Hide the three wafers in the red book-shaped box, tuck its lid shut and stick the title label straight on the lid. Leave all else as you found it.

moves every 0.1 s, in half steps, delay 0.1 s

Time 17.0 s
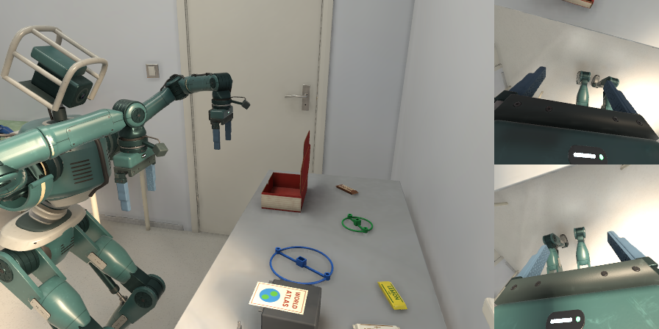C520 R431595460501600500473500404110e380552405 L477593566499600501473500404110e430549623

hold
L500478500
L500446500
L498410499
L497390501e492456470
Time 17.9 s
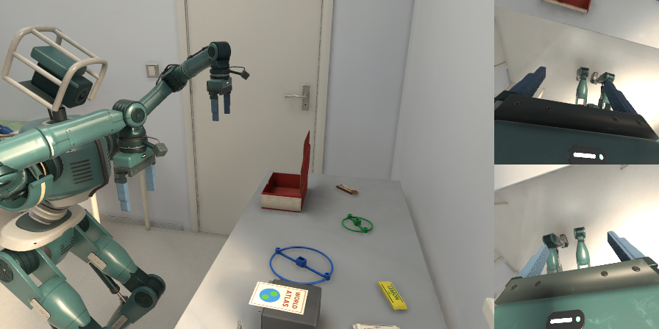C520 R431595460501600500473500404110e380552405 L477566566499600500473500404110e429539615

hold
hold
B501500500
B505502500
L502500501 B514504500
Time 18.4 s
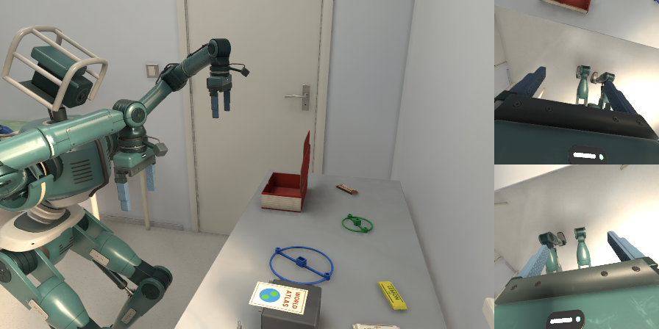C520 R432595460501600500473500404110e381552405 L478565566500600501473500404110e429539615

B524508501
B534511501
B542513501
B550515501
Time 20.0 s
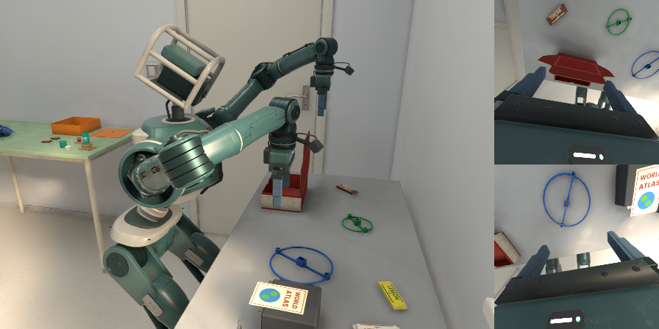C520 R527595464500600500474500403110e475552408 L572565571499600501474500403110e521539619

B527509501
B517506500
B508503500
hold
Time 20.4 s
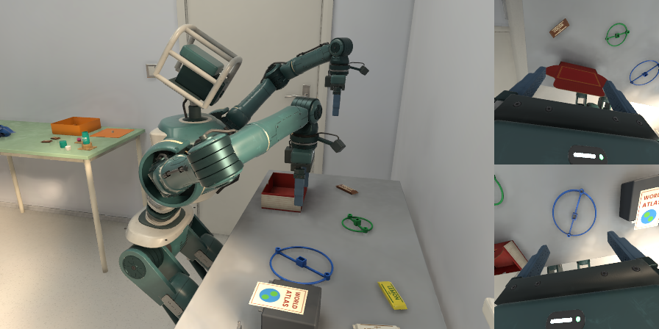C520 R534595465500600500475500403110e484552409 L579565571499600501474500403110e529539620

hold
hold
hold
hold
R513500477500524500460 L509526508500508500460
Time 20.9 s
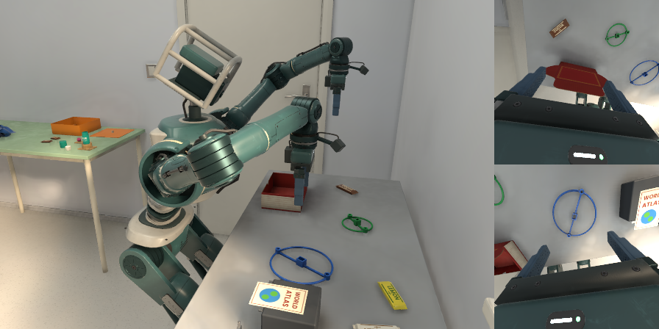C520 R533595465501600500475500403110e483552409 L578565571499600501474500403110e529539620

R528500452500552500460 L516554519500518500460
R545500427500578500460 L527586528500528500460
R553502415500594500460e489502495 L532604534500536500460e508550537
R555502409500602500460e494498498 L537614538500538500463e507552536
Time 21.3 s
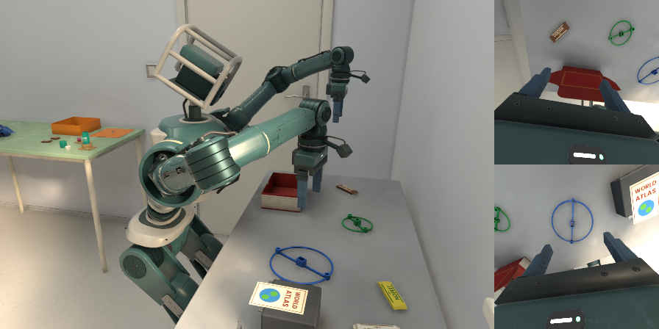C520 R542595451500600500431500428083e481553407 L583581576499600501457500410080e531547626

R554500411500602500500e500498500 L536616539498538499500e505552532
R550500418498602499500e507498505 L536618539498540499500
R544502426497596501500e510498507 L534616538500540500500
R545506427498578499500e516500509 L537616538501540498500
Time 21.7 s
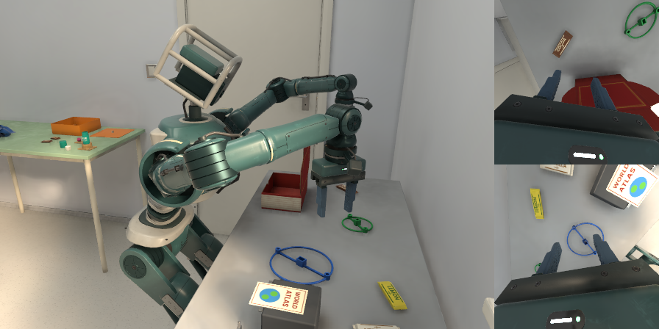C520 R552595434500600500400500492052e482553408 L590606584499600500433500426052e532558631

R548518424500562500500 L536614537499538497500
R539538437500562500500 L532606534498534499500
R528558452498572499500 L527592531500532500500
R524570458498586499500 L521566522501524498500
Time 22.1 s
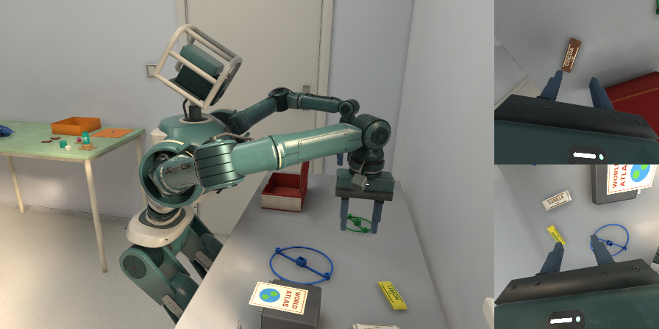C520 R560600422500600500406500534052e486556409 L596626591499600500418499443052e534567633

R525576457498596499500 L513538514501514498500
R527584453500602500500e522524503 L505516506
R530588453500602500500 L502504501
R530586453500598500500
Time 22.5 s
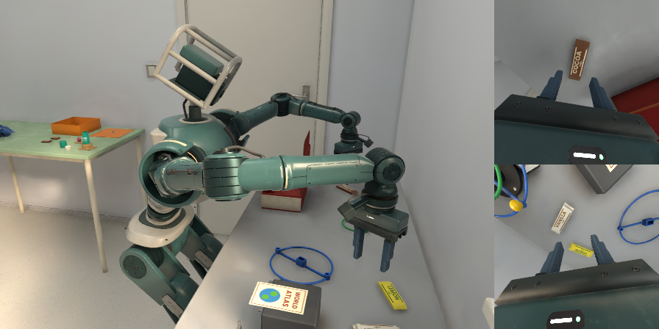C520 R565617412500600500449500586052e491562409 L599633594500600500413500451052e535569633

R526580455498588499500
R521562466498568499500
R513538477498544499500
R507516490500522500500 L500500500
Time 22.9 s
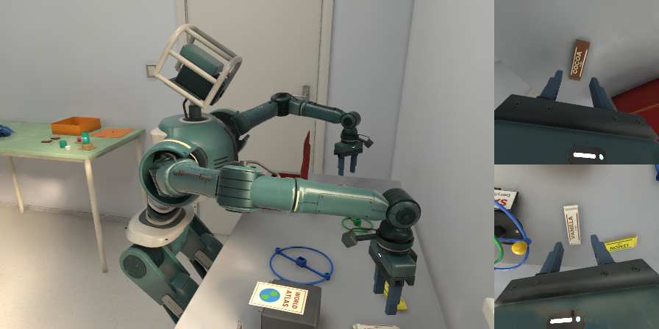C520 R570632404500600500503500600052e496568411 L599633594500600500413500451052e535569633

hold
hold
hold
hold
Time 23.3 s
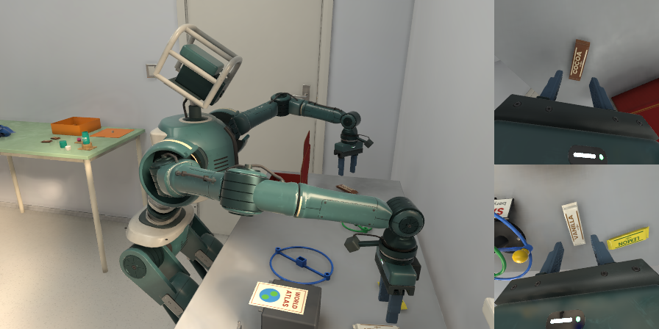C520 R571633403500600500509500600052e497569411 L599633594500600500413500451052e535569633

hold
R489532502498498499500 L502524494
R478564504498496499500 L502548489500498500500e512508489
R481578504 L504564488
R492564502 L504562491498498499500
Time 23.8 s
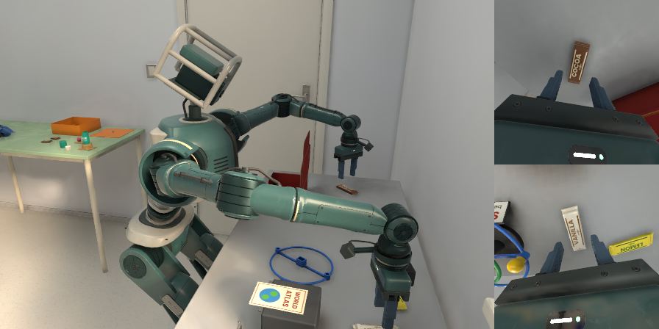C520 R568642404500600500508500600052e494572409 L599640592500600500413500450052e537570631

R499538502 L502556497
L501544498
L500524500500500500500
hold
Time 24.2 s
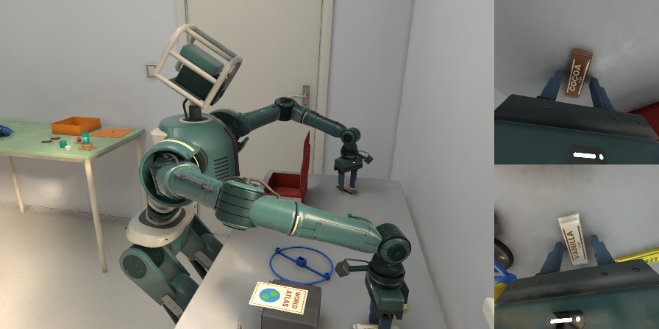C520 R568648404500600500507500600052e495574409 L599650591500600500414500450052e538574630

R500500500
R500500500500500500477 L500500500500500500478
hold
hold
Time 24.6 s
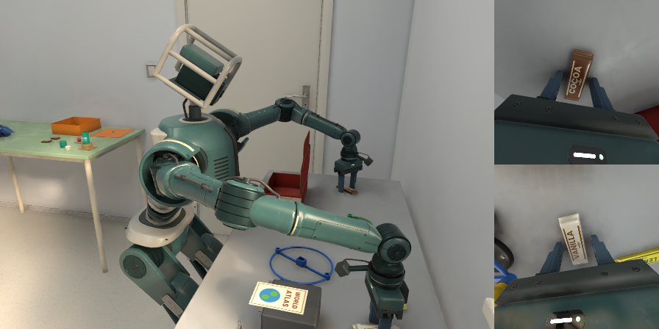C520 R568648404500600500507500600047e495574409 L599651591500600500414500450043e538574630

hold
hold
hold
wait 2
R498466499 L500466500
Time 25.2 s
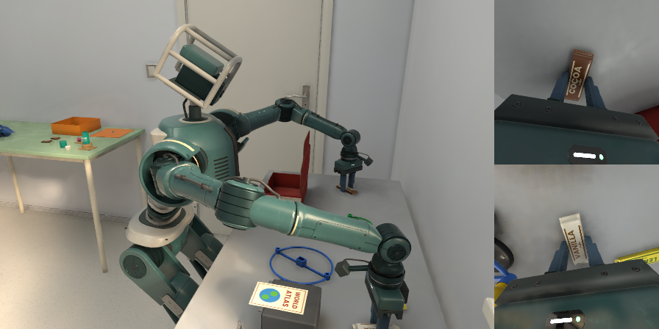C520 R568648404500600500507500600031e495574409 L599651591500600500414500450032e538574630

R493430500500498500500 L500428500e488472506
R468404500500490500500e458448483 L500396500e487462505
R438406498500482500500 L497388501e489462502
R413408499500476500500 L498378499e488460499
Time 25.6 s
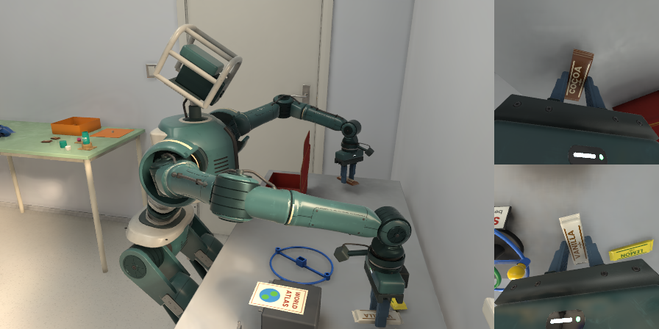C520 R561632404501600499501501600031e486566405 L599632591500600500414500450032e536567632

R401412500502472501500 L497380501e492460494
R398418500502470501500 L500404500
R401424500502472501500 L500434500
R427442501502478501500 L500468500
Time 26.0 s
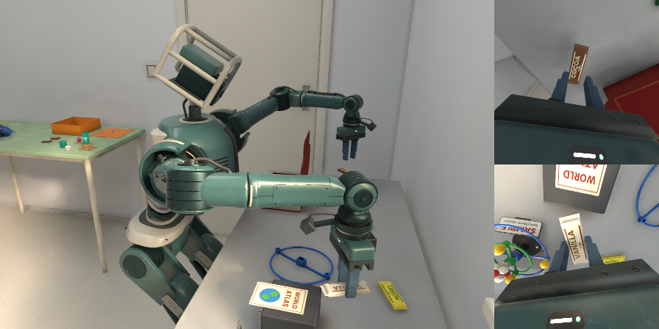C520 R543616403501600499483501599031e465562398 L599613591500600500414500450030e535561630

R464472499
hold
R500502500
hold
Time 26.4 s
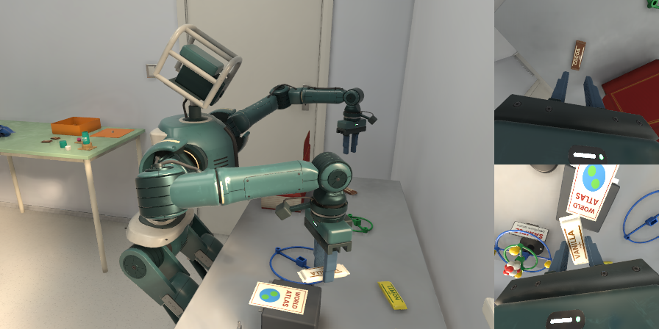C520 R536611403501600500476500597031e461563397 L599611591500600500414500449030e535561630

L500502500500500500522
L499522502
L495550504
L494578505500498500500
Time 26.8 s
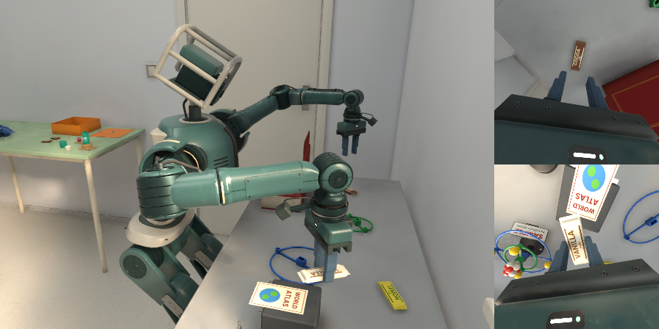C520 R536611403500600500476500597031e461563397 L599615592500600500414500450048e535562631

L494592508
L495582507
L495560504e498514506
L497532501
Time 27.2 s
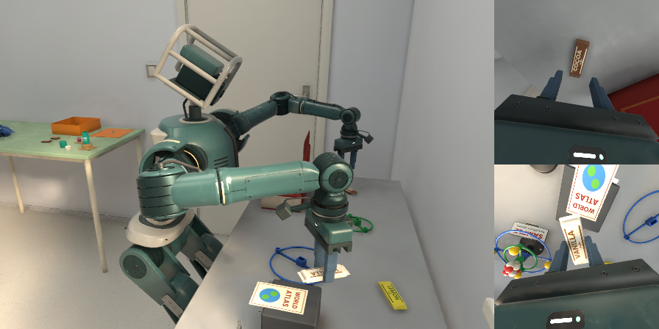C520 R536611403500600500476500597031e461563397 L597633593500600500414500449052e534568633

hold
hold
hold
L502524494
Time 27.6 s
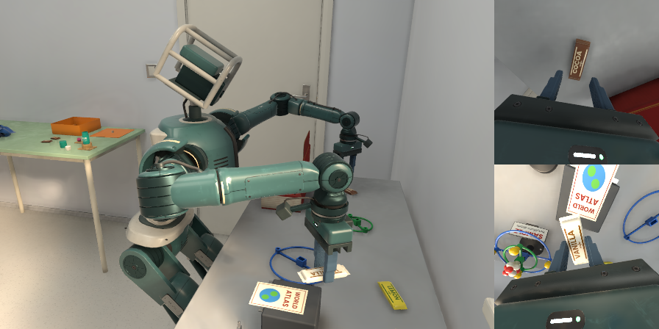C520 R536611403500600500476500597031e461563397 L597633593500600500414500449052e534568633

L505548489
L506564487502498501500
L504564491
L502558494
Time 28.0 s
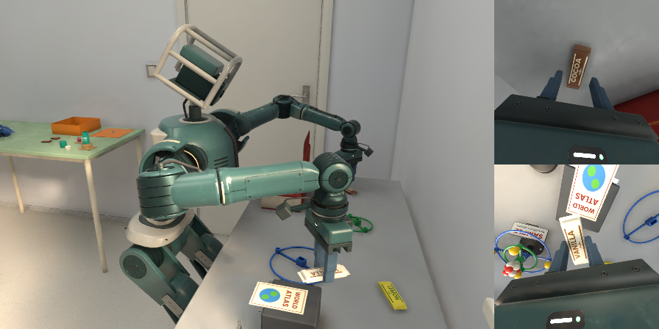C520 R536611403500600500476500597031e461563397 L598646591499600501415500448052e537572631

L501546498
L500526500
hold
L500502500500500500478
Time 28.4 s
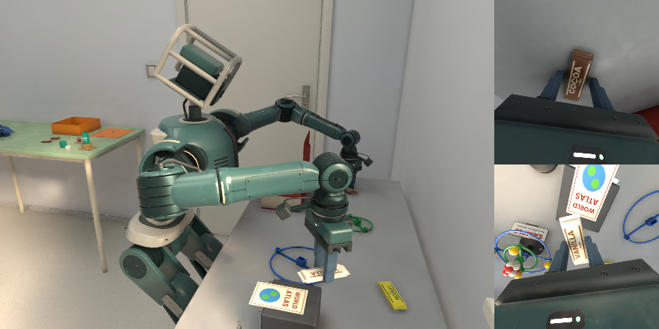C520 R536611403500600500476500597031e461563397 L598651590500600500414500448052e538574630

hold
hold
hold
hold
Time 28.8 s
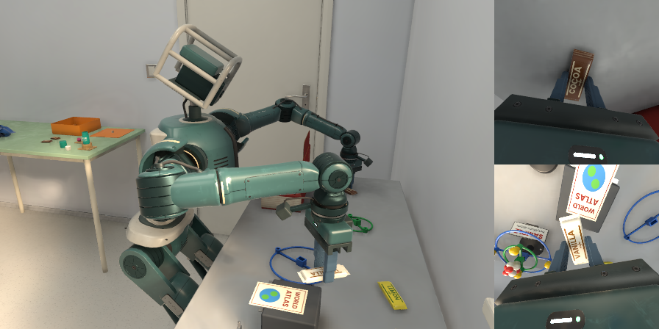C520 R536611403500600500476500597031e461563397 L598651590499600500415500448032e539574630

hold
L502468501e493480503
L502430501
L501396498
L497386501
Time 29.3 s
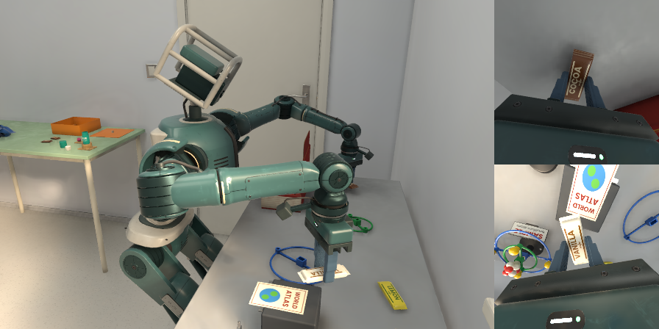C520 R536611403500600500476500597031e461563397 L598639590500600500415500448032e537570631

L497378501e487460501
L499380502e492458494
L500404500500502500500e492466494
L498436499
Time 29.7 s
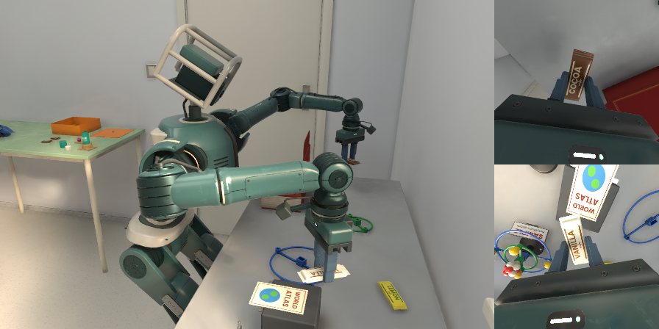C520 R536611403500600500476500597031e461563397 L598613591500600500414500449032e535562631

R500500500 L500466500500500500500
L500488500
hold
hold
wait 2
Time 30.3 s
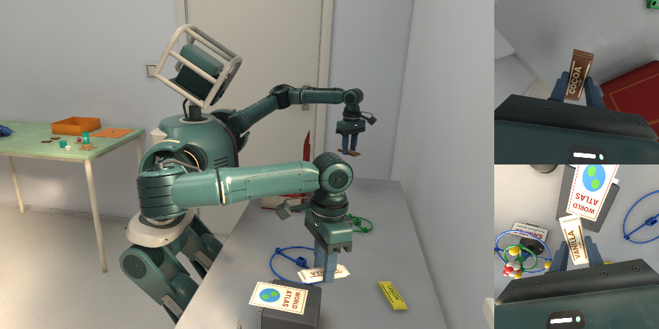C520 R536611403500600500476500597031e461563397 L598611591500600500414500448032e535561630

B498501506
B494502516
B489504529
B484506540
B480507551
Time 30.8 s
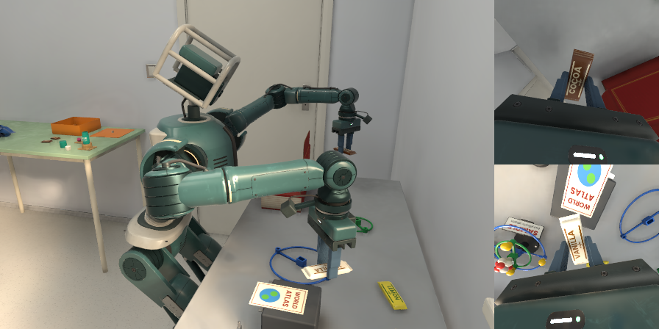C520 R541611410500600500471500596031e467563400 L592611600500600500417500444032e524561639

B476508560
B473509568
B471509573
B469510578
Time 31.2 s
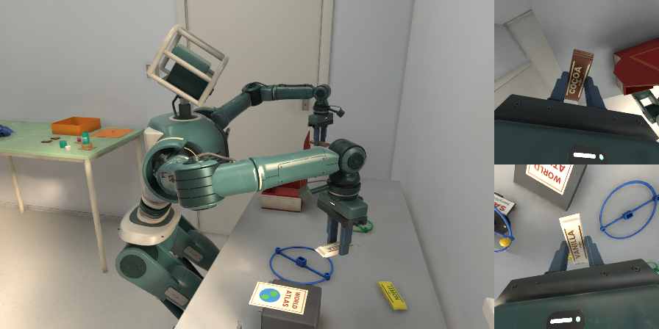C520 R551611433500600500454500589031e482563412 L568611630500600500429500430032e492561656

B468510581
B469510581
B469509580
B469509578
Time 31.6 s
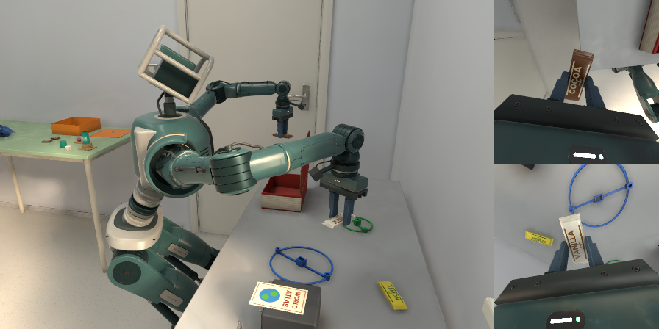C520 R560611470500600500433500574031e497563429 L524611664500600500450500414032e449561669

B471509573
R500500500501500498500 B474509567
B477508559
B481506548
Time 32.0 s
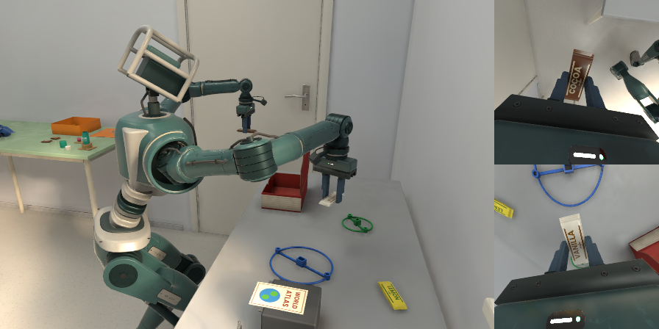C520 R559611496501600500421500561031e505563445 L490611681500600500466500406032e412561672

B485505539
R501500498 B490504528
B495503516
hold
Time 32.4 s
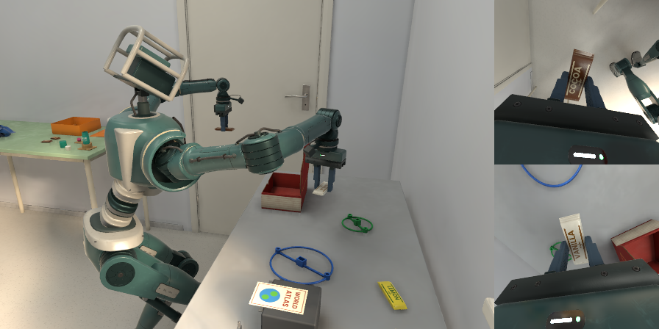C520 R557610511501600501415500552031e508563453 L468611687500600500476500403032e395561670

hold
hold
hold
hold
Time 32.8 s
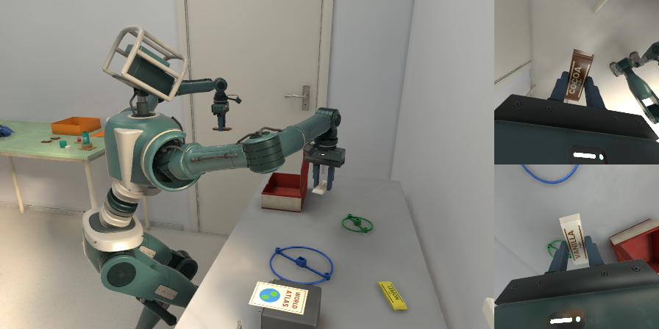C520 R557610511501600501415500552031e508563453 L469611687500600500476500403032e395561671

R468500500500484500500
R433500498500466500500
R399498496500450500500
R380498498500440500500
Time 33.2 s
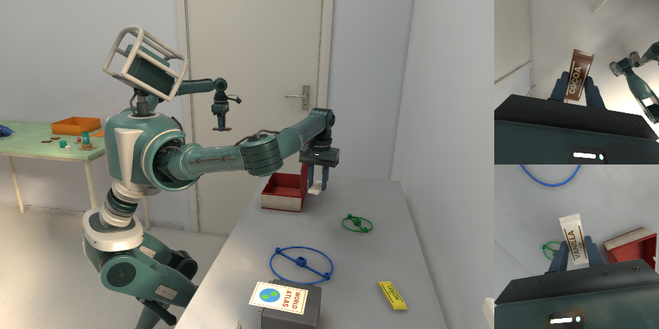C520 R548611511501600501408501538031e504566447 L468611687500600500476500403032e395561671

R371500508500428500500
R375498526500420500500
R406498562499412502500e514472522
R444500595499408502500e541442564
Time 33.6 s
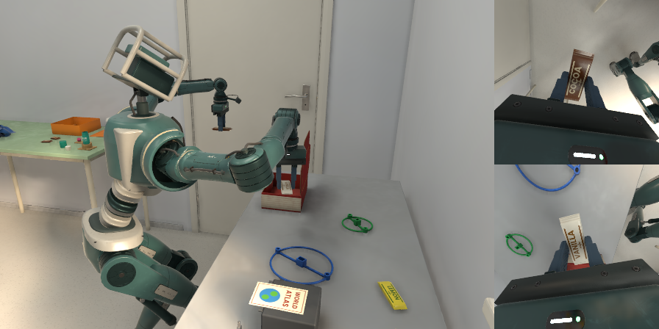C520 R523610514502600501401502487031e502568444 L468611687500600500476500403032e395561671

R484500618499414502500e557434597
R513502626501422503500e559444616
R531504631501424503500e555458625
R535512629502422501500e548478628
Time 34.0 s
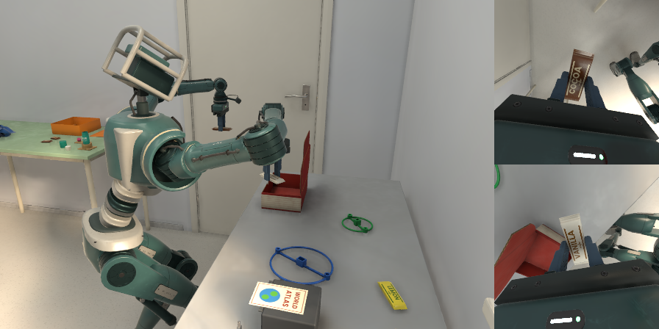C520 R521611538500600500426500433031e513556466 L468611687500600500476500403032e395560671

R534532620502430501500e540500618
R530550608501440498500e533514608
R522554578501456498500e522518578
R514546551503468499500
